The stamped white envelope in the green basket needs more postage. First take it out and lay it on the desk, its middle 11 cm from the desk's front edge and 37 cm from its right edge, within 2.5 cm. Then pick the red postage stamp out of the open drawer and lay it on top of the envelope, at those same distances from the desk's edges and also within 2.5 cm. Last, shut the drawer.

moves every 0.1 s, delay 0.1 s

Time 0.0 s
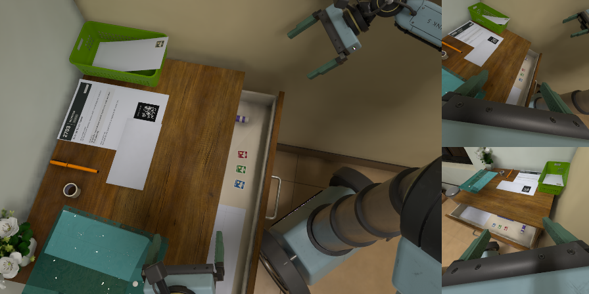C570 R544678375424560475465493593110e650645350 L482669265501560580599491505110e555631210

hold
L500501501
L500502503500500501500
L499505508501499503500
L498508515502498504500
L498512523502498506500e507513519
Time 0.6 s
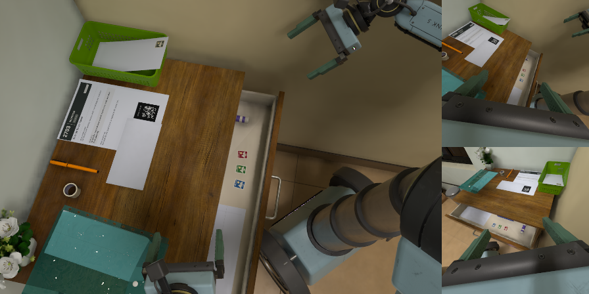C570 R544678375424560475465493593110e650645350 L482670267499560580600493506110e556632211

L498514531502499508500e508516526
L499514541503501509500e506517529
L500514551503504511500e502517532
L502513561503507512500e497517535
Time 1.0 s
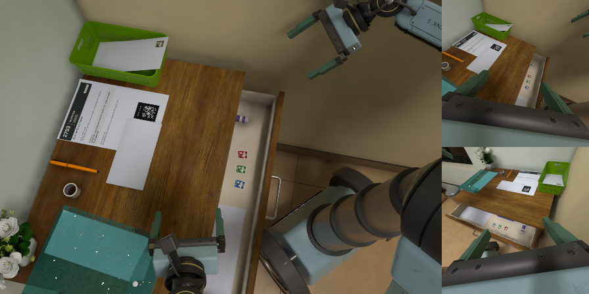C570 R544678375424560475465493593110e650645350 L481676280492556582600504507110e558638221

L506509571503511513500e492516537
L509505578503516515500e487514537
L513501582502519517500e482511538
L517497583502521519500
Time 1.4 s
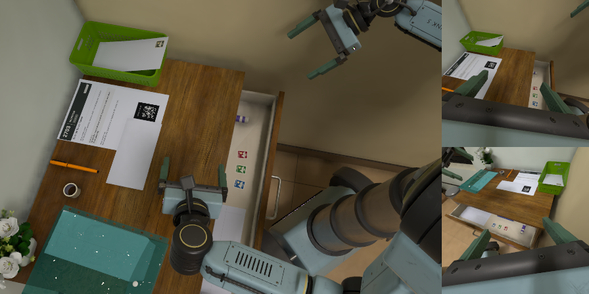C570 R544678375424560475465493593110e650645350 L482680310495551586597523491110e554645236

L521493582502523521500
L524489580501525524500
L527487578501527526500
L528487572501527528500
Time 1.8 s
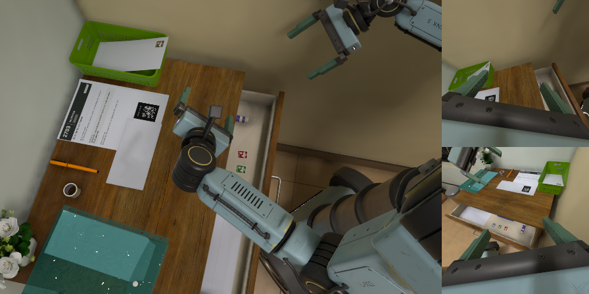C570 R544678375424560475465493593110e650645350 L490677346509550586577552462110e544648253

L529488564500528530500e470494535
L529490556499529532500e467491533
L525493547498529534500e467488532
L520497540497529536500e468485531
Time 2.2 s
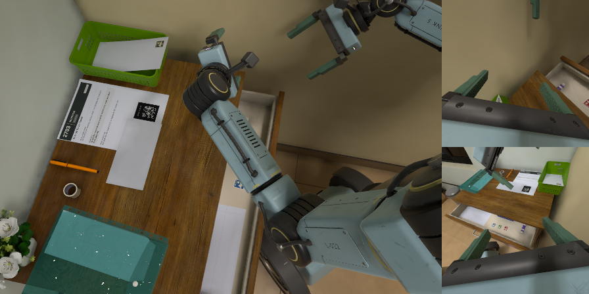C570 R544678375424560475465493593110e650645350 L502672375520558579526575439110e532645269

L513500532497529537500e469482529
L505502526496528537500e470480527
L497504521495527537500e472478526
L489505516494525537500e473477523
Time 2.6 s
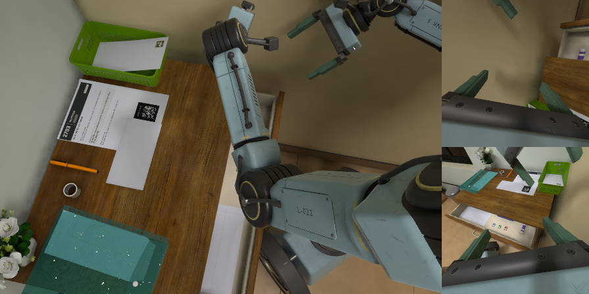C570 R544678375424560475465493593110e650645350 L508672390515572567458566438110e518638281

L481503513494524537500e474476521
L474502509493523537500e476476518
L467500507492521536500e478475516
L463497505492519534500e480476514
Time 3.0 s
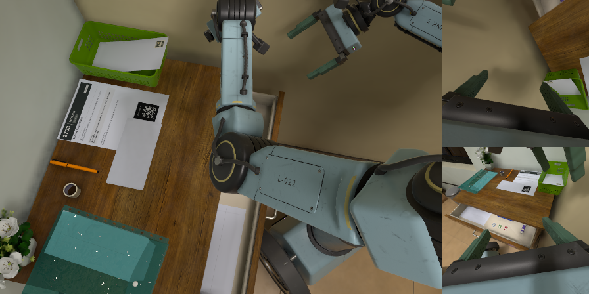C570 R544678375424560475465493593110e650645350 L500673396494582557412523458110e507628290

L460494503492517532500e482476512
L459492501491515530500e484477510
L458489500491513528500e485478508
L460488499492511525500e487480506
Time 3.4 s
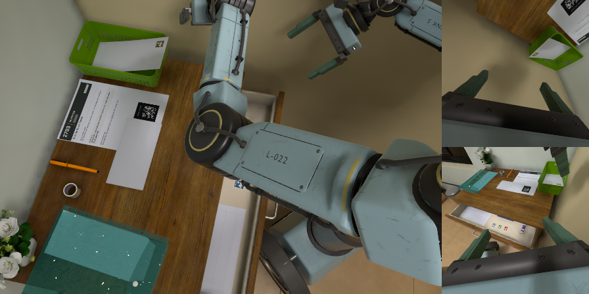C570 R544678375424560475465493593110e650645350 L484671398468580551405473482110e499618296

L462487498492510522500e488482505
L466487498492508520500e490483504
L470488497493506517500e492487503
L476489498495505513500e494490502
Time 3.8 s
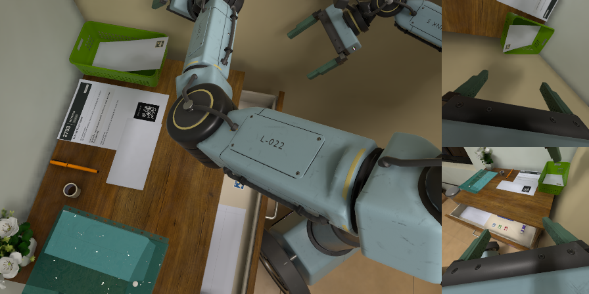C570 R544678375424560475465493593110e650645350 L468666397449572547419442502110e494610298

L482492498496503510500e496492501
L488493499497502507500
L493497499
L497499500500500501500
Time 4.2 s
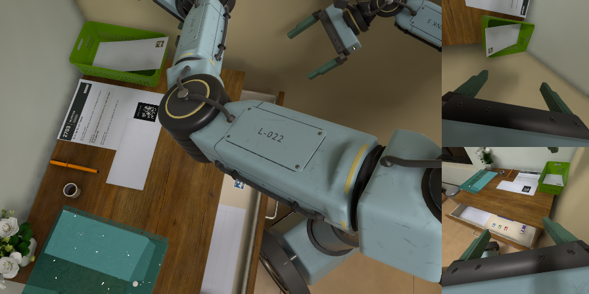C570 R544678375424560475465493593110e650645350 L460662396441567545429430510110e492606299

hold
L501500500
hold
L500501500
